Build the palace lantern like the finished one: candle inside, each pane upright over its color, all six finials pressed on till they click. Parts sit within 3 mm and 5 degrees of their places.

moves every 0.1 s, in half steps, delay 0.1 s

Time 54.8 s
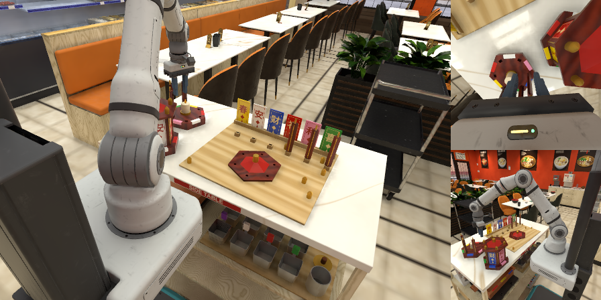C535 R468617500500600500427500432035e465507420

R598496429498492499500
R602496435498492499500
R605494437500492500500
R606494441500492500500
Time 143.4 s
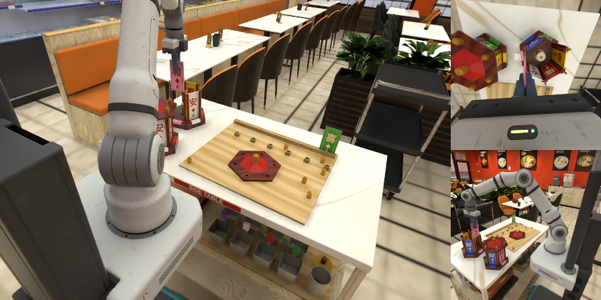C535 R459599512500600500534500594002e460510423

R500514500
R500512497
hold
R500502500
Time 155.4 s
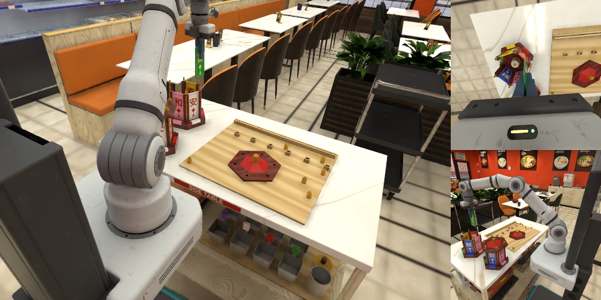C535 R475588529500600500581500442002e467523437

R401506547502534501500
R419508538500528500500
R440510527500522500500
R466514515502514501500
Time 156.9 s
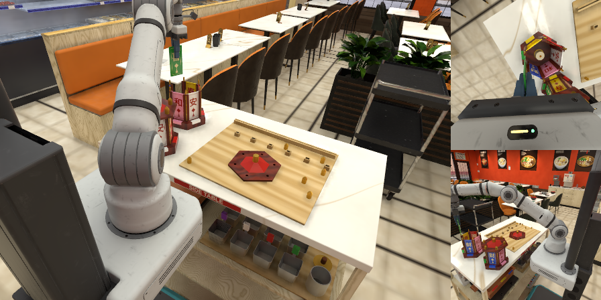C535 R455593539500600500565500424002e458533445

R500534500
R500532500
R501526498
R501518498
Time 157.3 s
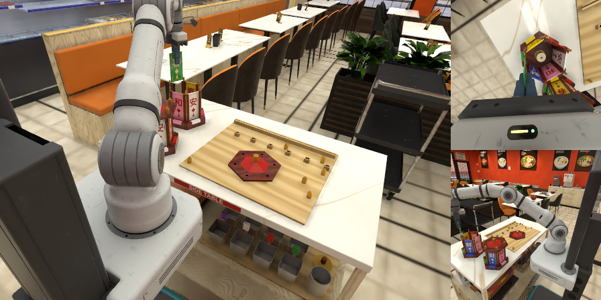C535 R455600539500600500565500424002e458534446

R500514500
R498512499
hold
hold
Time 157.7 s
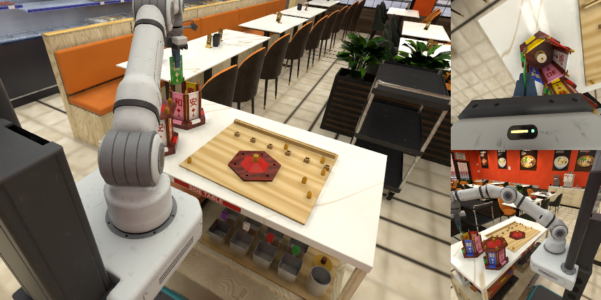C535 R455603538500600500565500424002e458534446

hold
R500500500
R500504500
R500518500
R500538500
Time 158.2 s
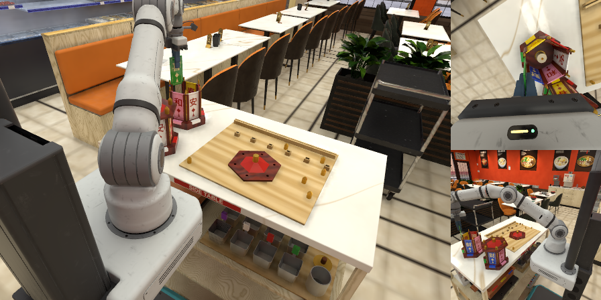C535 R455604538500600500565500424002e458534446

R500560500
R500572500
R500576500
R500574500
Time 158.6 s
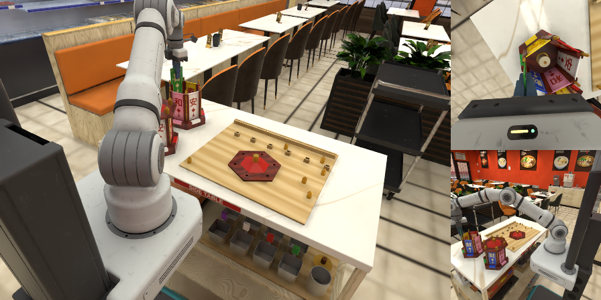C535 R455619538500600500565500424002e458538448

R500566500
R500554500
R500538500
R500524500
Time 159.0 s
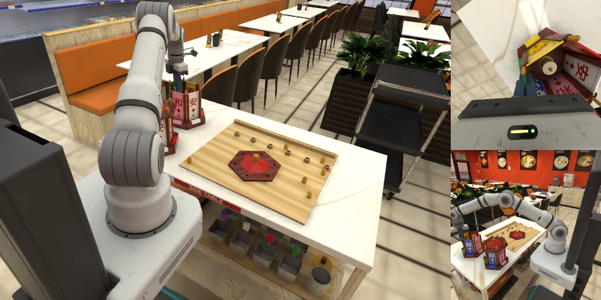C535 R455631539500600500565500424002e458542450

R500510500
hold
hold
R500504500500500500513
hold
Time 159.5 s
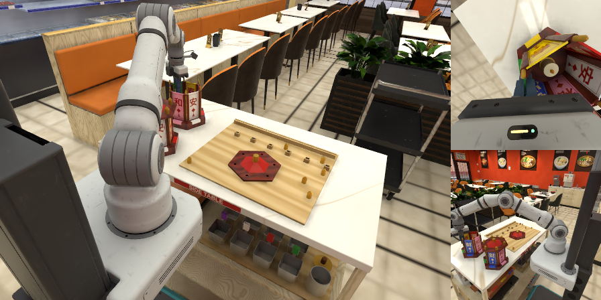C535 R455632539500600500565500424002e458542451

hold
hold
hold
hold
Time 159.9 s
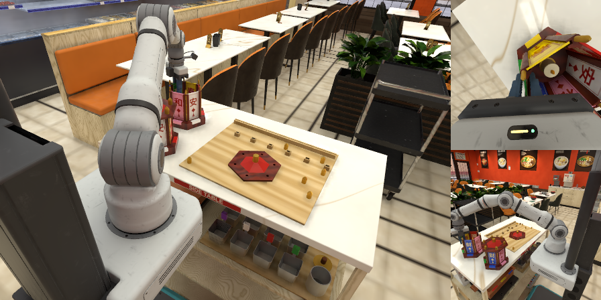C535 R455633539500600500565500424015e458543451

hold
hold
R500480497
R500460497
R500450500
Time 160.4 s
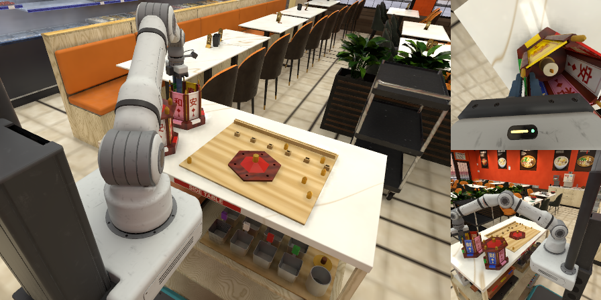C535 R455629538500600500565500424015e458541450

R503448497
R516448482498498499500
R533450459500496500500
R555462434500492500500
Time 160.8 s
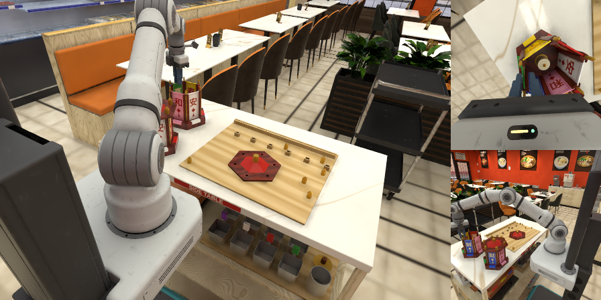C535 R457619536500600500565500424015e458536447

R573480415500488500529
R581494406500488500500
R581502404498488499500
R581508404498488499500
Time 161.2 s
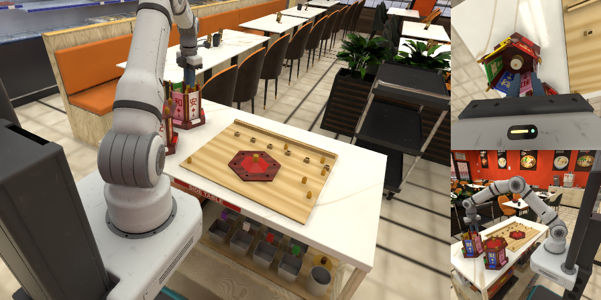C535 R473616518500600501571501430027e465520434

R580512405497488500500
R581516406499488502500
R581518406500488500500
R581520406498488499500
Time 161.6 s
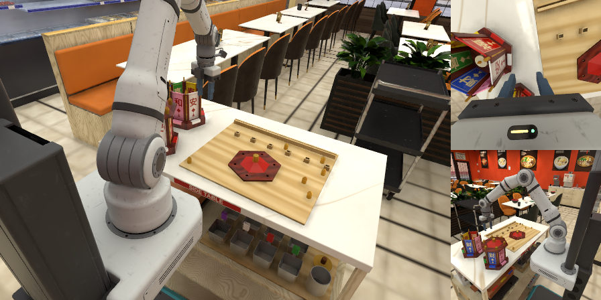C535 R490619497499600501577501437044e472510422

R578520407498488499500
R578524407498490499500
R580526408498490499500
R580530408498488499500
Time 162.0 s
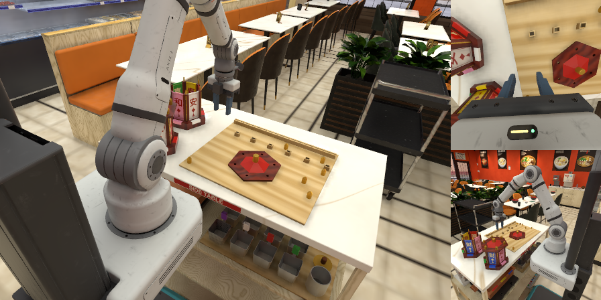C535 R510624475500600500583500444044e482504410

R579532409498488499500
R577534408498488499500
R577536411500490500500
R571538418500490500500
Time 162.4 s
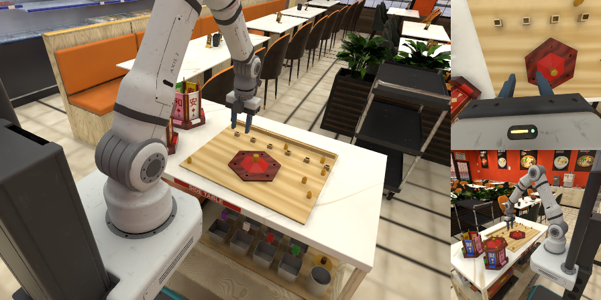C535 R527632455499600500588501452044e490504404

R560538431498492499500
R543532450498494499500
R528524468498496499500
R513512485
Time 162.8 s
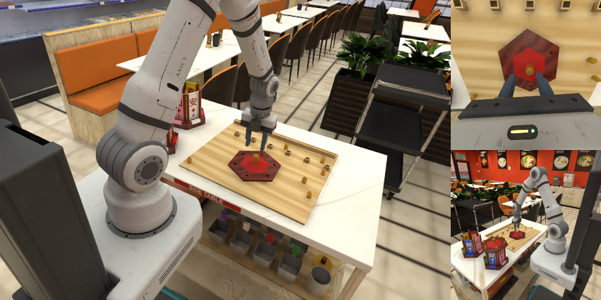C535 R537639444500600500590500456044e498506402

hold
hold
hold
hold
hold
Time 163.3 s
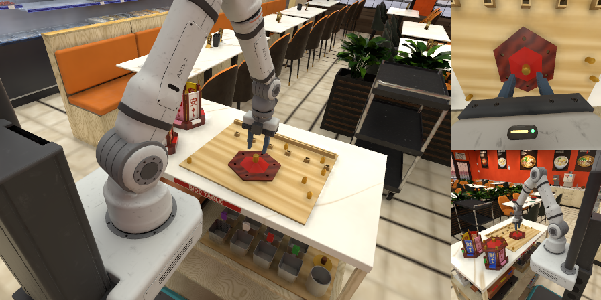C535 R537639443500600500590500456044e498506402

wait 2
R502524501
R503548503
R503554503
R502542501
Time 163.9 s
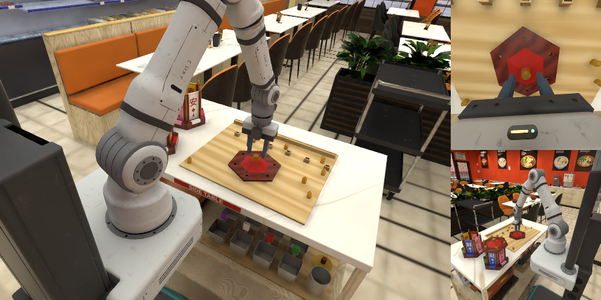C535 R538646444500600500590500456044e501509405

R498522499
R498508499
hold
hold
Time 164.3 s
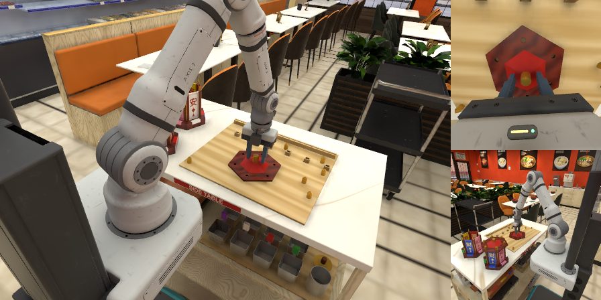C535 R537650444500600500590500456044e504512408

R500498500500500500467
hold
hold
hold
hold
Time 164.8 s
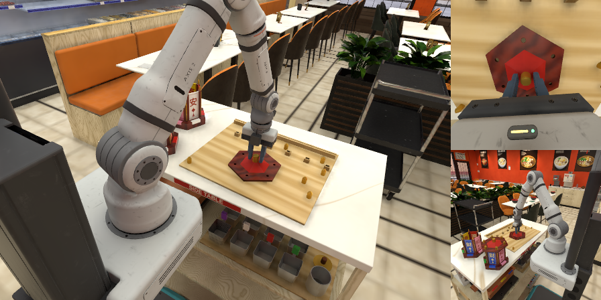C535 R537650444500600500590500456023e504512408

hold
hold
hold
R500482500
R499460502
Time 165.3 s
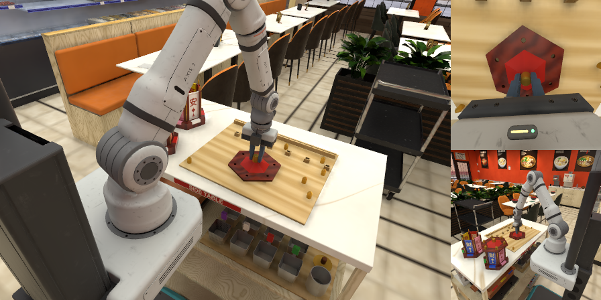C535 R538649444500600500590500456021e503511407

R490438512
R479424524501502498500
R460416542500506500500
R446414559500508500500
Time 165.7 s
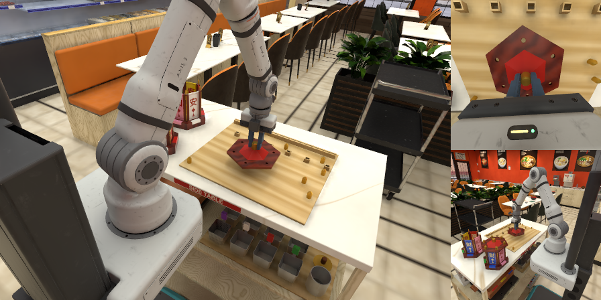C535 R533634449500600500589500454021e494504402

R436420571500510500500
R433426577502510501500
R431432580502512501500
R429438582502512501500
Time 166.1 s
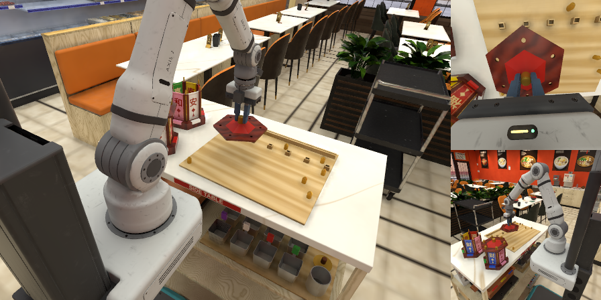C535 R519617465500600500585500447021e483500402

R425444583500512500500
R424450585500512500500
R424456588502512501500
R424460588502512501500
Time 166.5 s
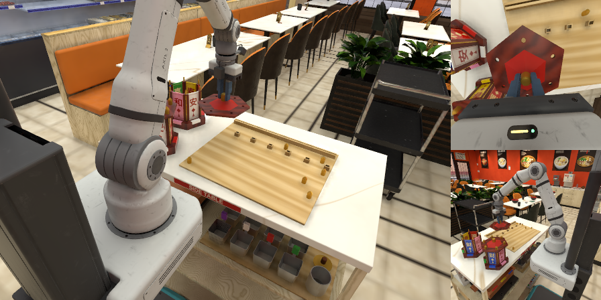C535 R502606483501600500580499440021e476501407

R423466589502512501500
R419472591502512501500
R417480592502512501500
R419488594500512500500
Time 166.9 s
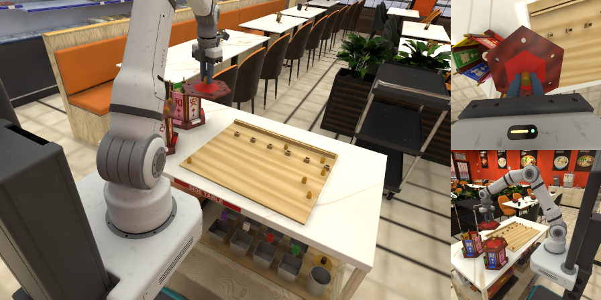C535 R487601500500600500575500434021e471505414

R420498592500512500500
R424506588502512501500
R434510573502510501500
R449512556502508501500
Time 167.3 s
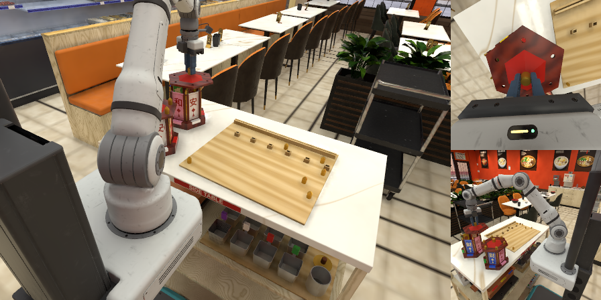C535 R469601521500600499568499427021e464517432

R470516535
R487520515
R497512503
hold
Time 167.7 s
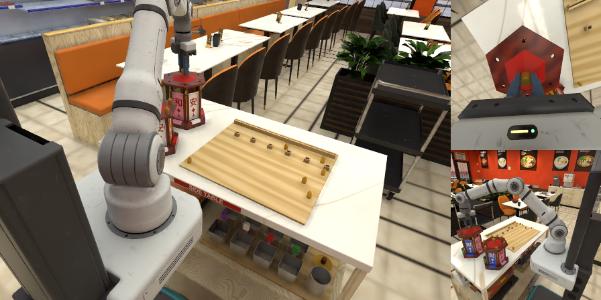C535 R465605526500600500567500425021e462522436

hold
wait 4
R500508500
R502516501
R502520501
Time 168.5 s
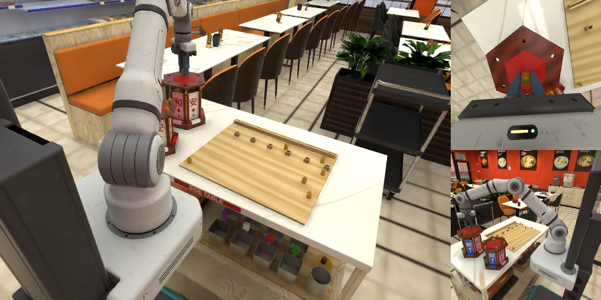C535 R465606526500600500567500425021e462522437

R503518500
R501516498
R500514500
R500518500
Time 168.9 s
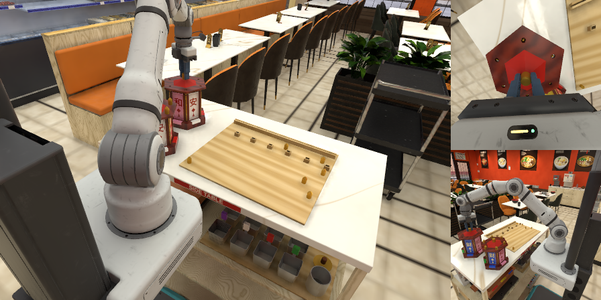C535 R465610526500600500567500425021e462523437

R498520499
hold
R500504500
R500504500
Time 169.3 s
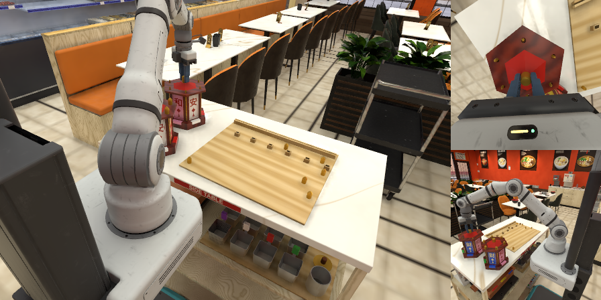C535 R465613526500600500567500425021e462524438

hold
R500506500500500500515
hold
hold
